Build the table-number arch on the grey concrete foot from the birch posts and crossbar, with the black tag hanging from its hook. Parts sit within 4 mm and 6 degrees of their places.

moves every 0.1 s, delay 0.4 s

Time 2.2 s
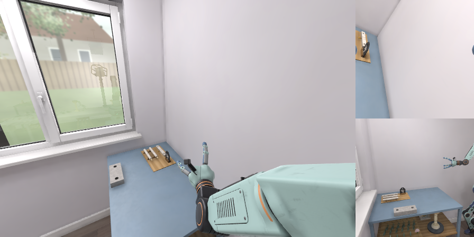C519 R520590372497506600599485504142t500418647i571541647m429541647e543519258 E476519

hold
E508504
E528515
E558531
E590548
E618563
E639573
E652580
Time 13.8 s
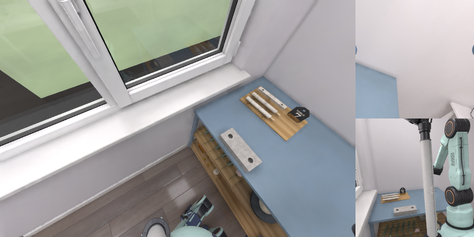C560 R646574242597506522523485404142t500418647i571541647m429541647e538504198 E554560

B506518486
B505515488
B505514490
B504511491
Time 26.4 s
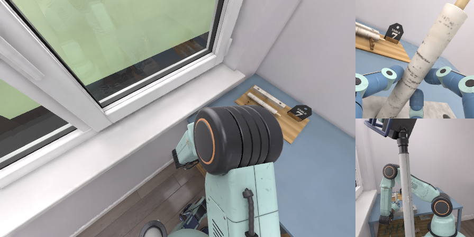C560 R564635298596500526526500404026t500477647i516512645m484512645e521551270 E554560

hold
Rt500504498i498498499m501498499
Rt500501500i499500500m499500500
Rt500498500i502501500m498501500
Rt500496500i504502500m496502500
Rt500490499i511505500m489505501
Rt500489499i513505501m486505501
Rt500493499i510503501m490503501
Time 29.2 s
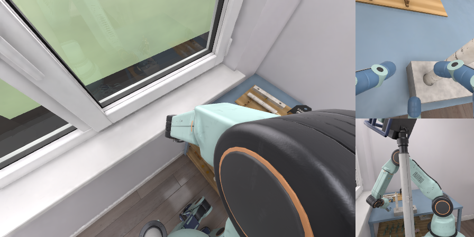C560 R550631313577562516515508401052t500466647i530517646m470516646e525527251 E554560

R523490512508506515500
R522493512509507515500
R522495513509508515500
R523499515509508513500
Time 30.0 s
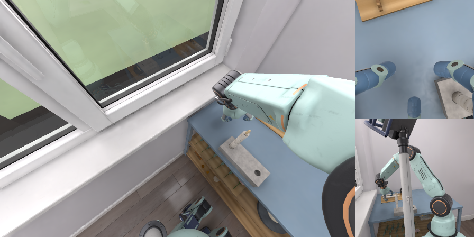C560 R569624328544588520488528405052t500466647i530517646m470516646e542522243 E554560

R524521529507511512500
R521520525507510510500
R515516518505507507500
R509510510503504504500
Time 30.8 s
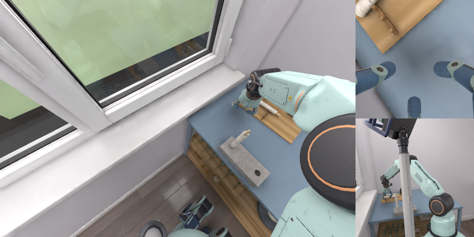C560 R585637348522594527453535419052t500466647i530517646m470516646e555537256 E554560

B500504494
B501510483
B501517471
B502524462
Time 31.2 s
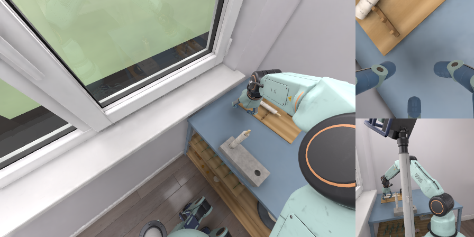C560 R586637348522594528453535419052t500466647i530517646m470516646e555538256 E554560

B502529454
B503531448
B503532447
B503532448
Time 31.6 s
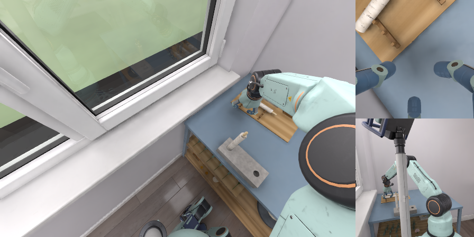C560 R585637348522593528453535419052t500466647i530517646m470516646e555538256 E554560

B503530450
B502526456
B502521465
B501515476
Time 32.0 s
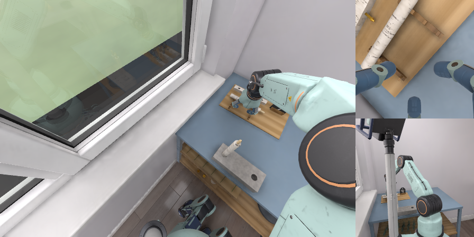C560 R586637348522594528453535419052t500466647i530517646m470516646e555537255 E554560

B500508487
R500499499
hold
hold
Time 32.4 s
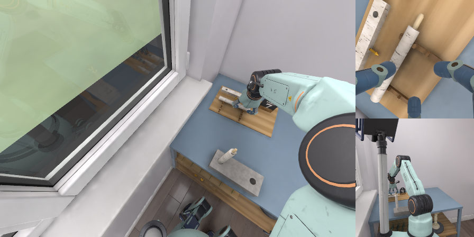C560 R586637348522594528453535419052t500466647i530517646m470516646e555537255 E554560

hold
hold
R496504506
R492509513501499501500
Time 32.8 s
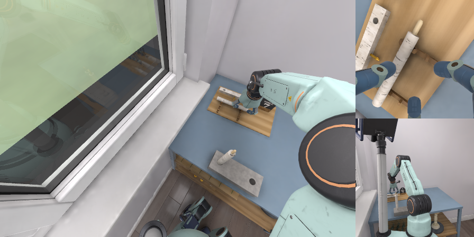C560 R585637348522594528453535419052t500466647i530517646m470516646e555537256 E554560

R487514520501498502500
R485516523502498502500
R488513519
R492509513501500501500
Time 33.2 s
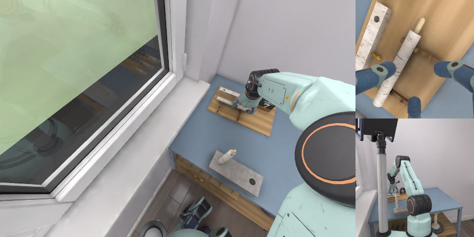C560 R583639352520594529453535419052t500466647i530517646m470516646e554540258 E554560

R496505507
R498502503
hold
hold
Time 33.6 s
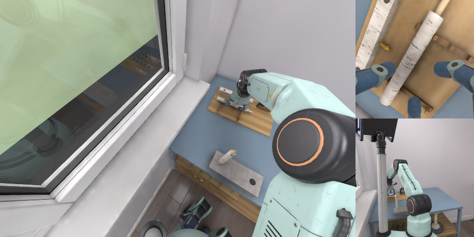C560 R578644359518594530454535419052t500466647i530517646m470516646e553547264 E554560

hold
R502509503500499500500
R504517506
R504520506500499500500
R503518506
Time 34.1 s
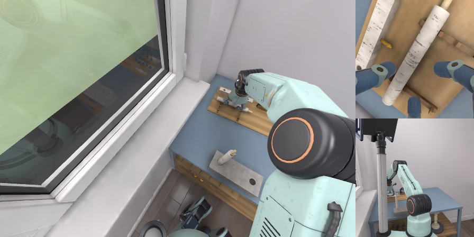C560 R578645360518593531453536419052t500466647i530517646m470516646e553547264 E554560

R503516505
R503514504
R502508502
R500503501
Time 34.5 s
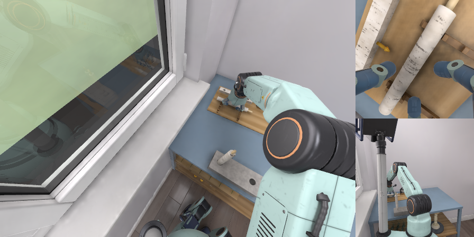C560 R579651362518594531455535418052t500466647i530517646m470516646e554554267 E554560

hold
Rt500506500i495497500m505498500
Rt500512500i490494500m510495500
Rt500512500i490494500m510495500
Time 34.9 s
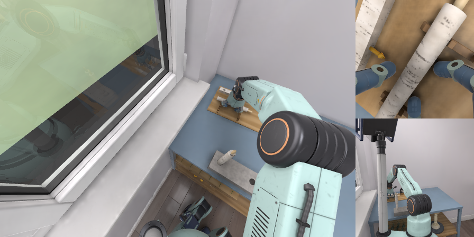C560 R580656364518594531455535418052t500466647i530517646m470516646e554557269 E554560

Rt500512500i490494500m510494500
Rt500502499i499499499m501499499
Rt500505497i497497498m503497498
R500499500t500506496i497496497m503496497
R500494500t500508497i494495497m506495497
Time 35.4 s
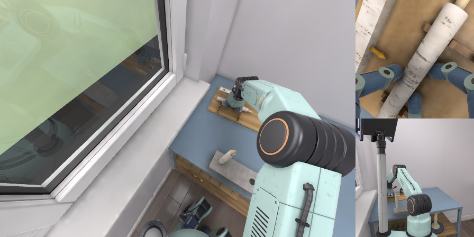C560 R580656364518593531455536418033t500476647i521513647m479513647e554557269 E554560

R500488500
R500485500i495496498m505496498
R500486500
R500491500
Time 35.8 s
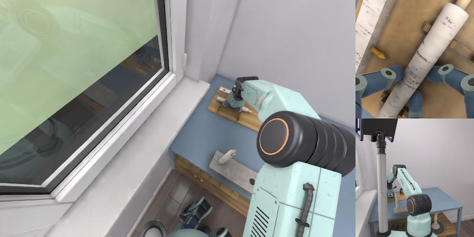C560 R580655364518593531455536418029t500476647i519512645m481512645e554556269 E554560

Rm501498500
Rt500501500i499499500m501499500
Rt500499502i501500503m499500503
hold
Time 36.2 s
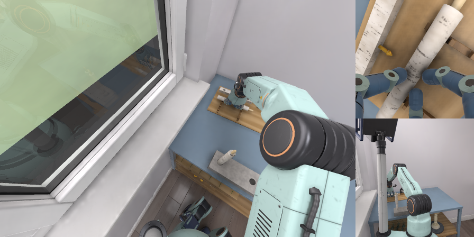C560 R580650364518593531455536418018t500483645i514509644m486509644e554554267 E554560

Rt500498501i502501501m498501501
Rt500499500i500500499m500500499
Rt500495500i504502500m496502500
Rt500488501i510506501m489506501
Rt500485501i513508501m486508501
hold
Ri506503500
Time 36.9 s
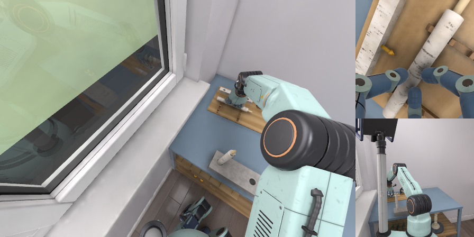C560 R580650364518593531455536418019t500482646i515509645m485509645e554554267 E554560

hold
hold
R500502500
R500508500
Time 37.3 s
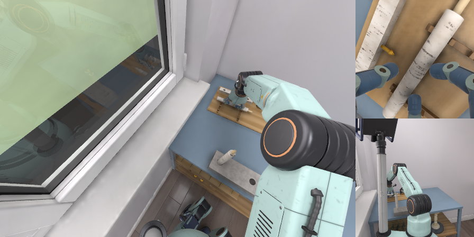C560 R580650364518593531455536418049t500467647i527516646m472516647e554554267 E554560

R500514500
R500516501
R500513501
R500507500
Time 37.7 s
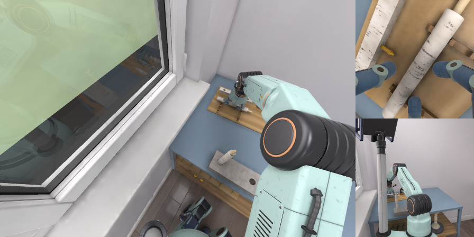C560 R580652364518594531455535418051t500466647i529517646m470517647e554554268 E554560

hold
hold
Rt500509500i493496500m507496500
Rt500513500i490494500m510494500
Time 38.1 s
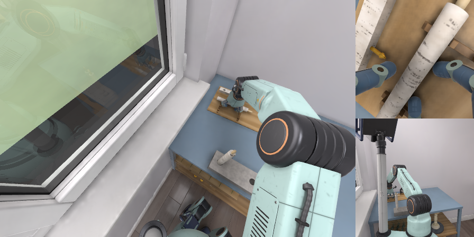C560 R580657364518594531455535418051t500466647i529517646m470517647e554557269 E554560

Rt500513500i490494500m510494500
Rt500506500i491495500m510494500
Rt500503498i498498499m502499499
Rt500506496i495496496m504497496
R500498500
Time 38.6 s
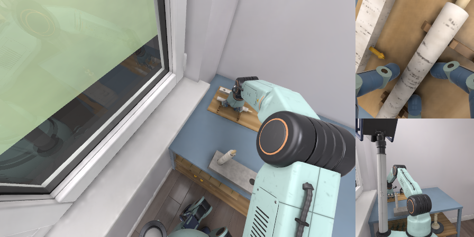C560 R580657364518593531455536418035t500475647i522513647m477513647e554557269 E554560

R500493500t500509497i494495497m506495497
R500488500m505495499
R500485500
R500486500
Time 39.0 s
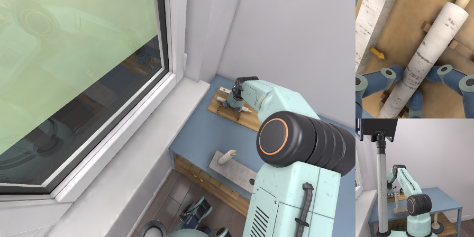C560 R580657364518593531455535418029t500476647i518512646m482512645e554557269 E554560

R500492500
hold
hold
R500491497500497499500
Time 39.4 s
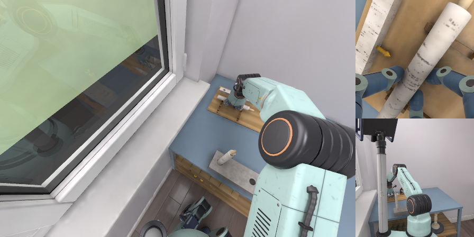C560 R580651364518593531455536418026t500477647i516512645m484512645e554554268 E554560

R500482493500494497500
R500484486501489495500
R500491482501485493500
R500494480501484492500
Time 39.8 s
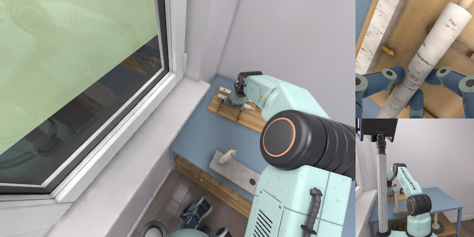C560 R580650363518593531455536418025t500477647i516512645m484512646e554553267 E554560

R499495479501483492500
R500494479501483492500
R500494479501483492500
R500495479501483492500
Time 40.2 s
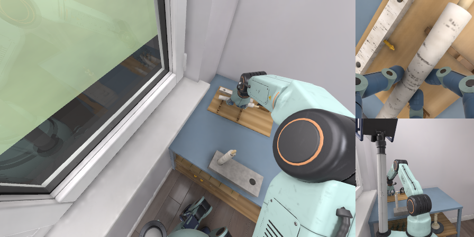C560 R580644357520591536474540412025t500477647i516512645m484512645e553542260 E554560

R500495478501482492500
R500494478502482493500
R500494478503483493500
R501494477503483493500
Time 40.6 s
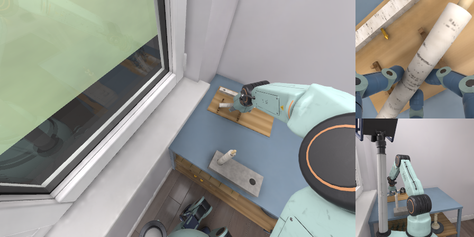C560 R580641348521588543503543410025t500477647i516512645m484512645e554533252 E554560

R500494477503482493500
R500494476503482493500
R500495476504483493500
R500495476504483493500
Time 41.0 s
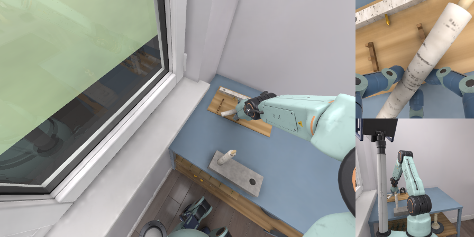C560 R580639339519584552532544416025t500477647i515512645m484512645e555526244 E554560

R499495475504483493500
R499495474505483493500
R500494474506483493500
R501493474506483493500
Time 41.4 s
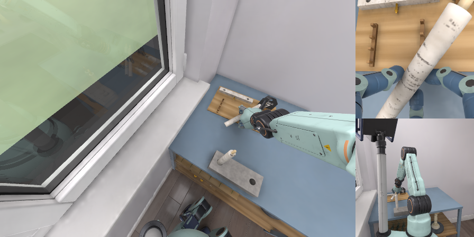C560 R580636329513579560558543431025t500477647i515512645m484512645e556521235 E554560

R501493473506483493500
R500493472507484493500
R500493471508484493500
R501493471508484493500
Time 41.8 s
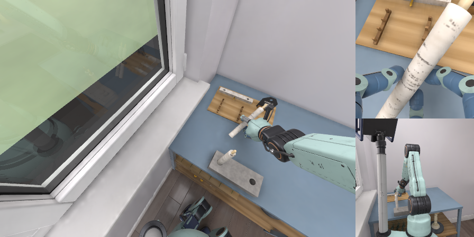C560 R580633318505572569578540452025t500477647i515512645m484512645e557517227 E554560

R501493470509485494500
R501492468510485494500
R501492468510485493500
R501492467511486494500
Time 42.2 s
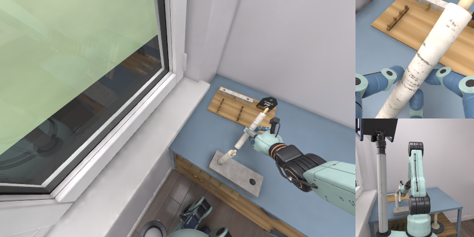C560 R580629305495564576591534478025t500477647i515512645m484512645e559514220 E554560

R502491466513487495500
R502491466514488495500
R502492465515489496500
R501492465516490497500
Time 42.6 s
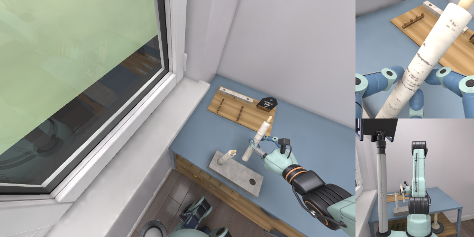C560 R580625289481552584597524507025t500477647i515512645m484512645e562514214 E554560

R502493466517490498500
R502496470517492500500
R502499473517493501500
R502507482514493501500
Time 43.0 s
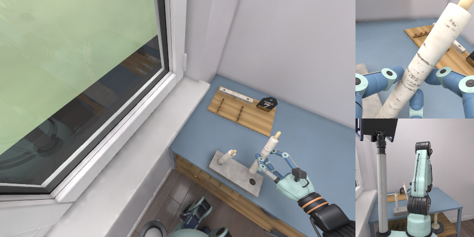C560 R580621276471536589596515525025t500477647i515512645m484512645e572517210 E554560

R502514491511493500500
R501517497509494500500
R500515499506496500500
R500510500503497499500
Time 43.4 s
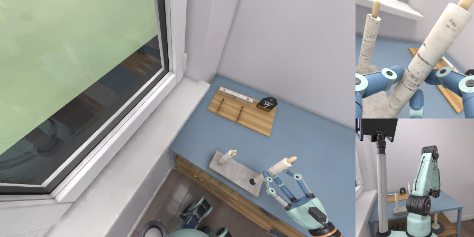C560 R580619263461514591592506539025t500477647i515512645m484512645e587527207 E554560

R500506500502498499500
hold
hold
hold
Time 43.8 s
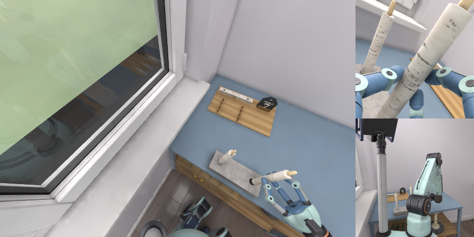C560 R580625261454504588589501546025t500477647i515512645m484512645e596537209 E554560

R502506501
R505512501
R504513500
R502511500
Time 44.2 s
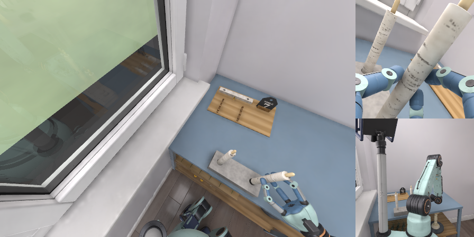C560 R580626261453503588588500548025t500477647i515512645m484512645e597538209 E554560

R500511500
R500514500
R500515500
R500514500
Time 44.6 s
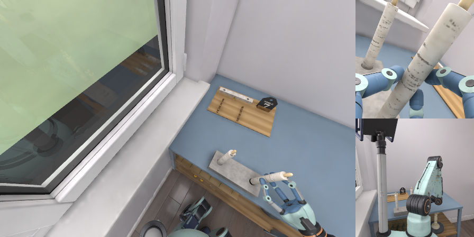C560 R582630261452503588588500548025t500477647i515512645m484512645e601543210 E554560

R500508500
R500503500
hold
hold
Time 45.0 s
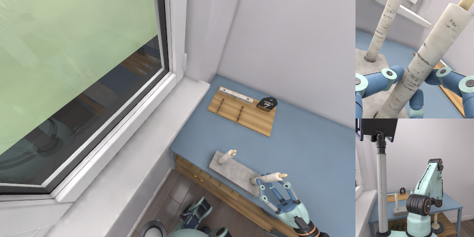C560 R582637261452503588588500548025t500477647i515512645m485512645e605549211 E554560

Rt500506498i498496499m501497499
Rt500502500i499499500m500499500
Rt500499500i501501500m499501500
Rt500497500i503502500m497502500
Rt500495499i505502500m495502500
Rt500488499i513505501m487505501
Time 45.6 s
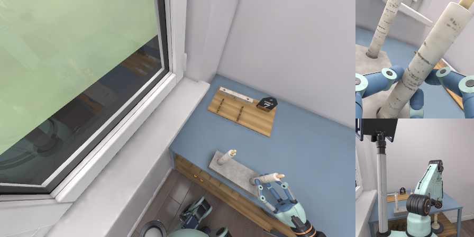C560 R582638261453503588588500548025t500476647i515512645m485512645e605549211 E554560

Rt500491499m488504501
Rt500495500i509503501m491503501
Rm495501500
hold
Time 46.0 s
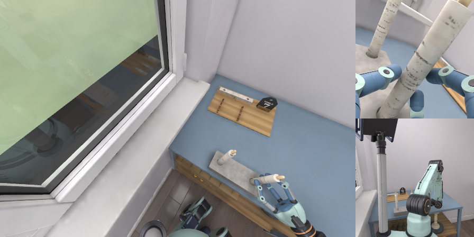C560 R582638261453503588588500547037t500470647i521515645m480514646e605549211 E554560

R501499498t500499500i502500500m498501500
R506496490
R511493480
R517490474500498498500
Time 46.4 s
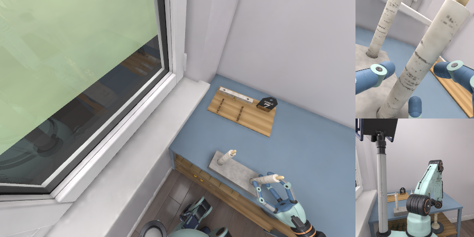C560 R582638261453503588588500547053t500465647i529518646m470517646e605549211 E554560

R521489475499494495500
R520492489498490492500
R516496505498487489500
R513499515498486487500
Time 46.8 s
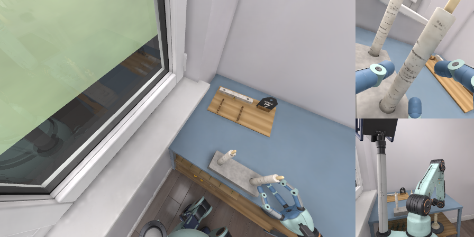C560 R586635254452504588588499548055t500464647i531518646m470518646e605547204 E554560

R511500519497486487500
R510501521496486488500
R509500522497487488500
R508500524496486487500
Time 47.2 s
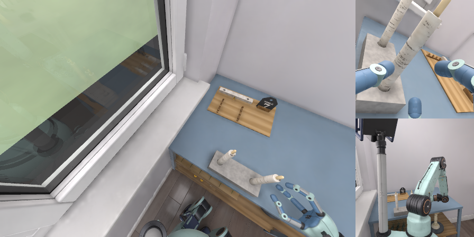C560 R593633253438515577576488563055t500464647i531518646m470518646e601542206 E554560

R507500524496486486500
R507500526496487486500
R506499527496488487500
R505500529496488486500
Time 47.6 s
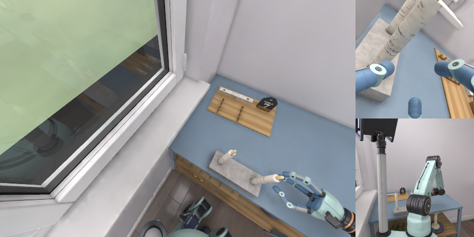C560 R597633263428532561558479579055t500464647i531518646m470518646e597540214 E554560

R503500530496488486500
R502500531496488486500
R502500533497488485500
R500500534497489485500
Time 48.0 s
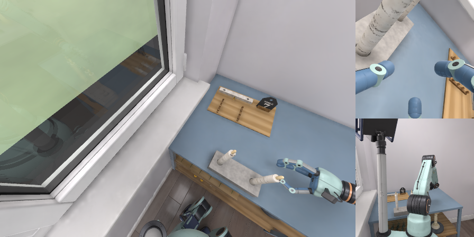C560 R600634274426551544536474590055t500464647i531518646m470518646e593539222 E554560

R499500536497489484500
R498500537498490484500
R497500539498490483500
R495500541499491483500
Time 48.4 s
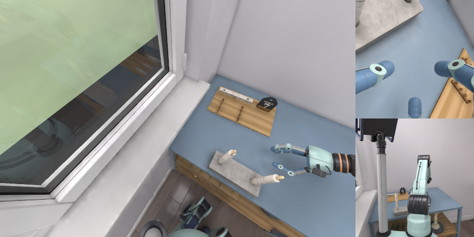C560 R601634288432568527513474596055t500464647i531518646m470518646e587539231 E554560

R494500542500491483500
R493500544501492482500
R492500545501492482500
R490501546502493483500
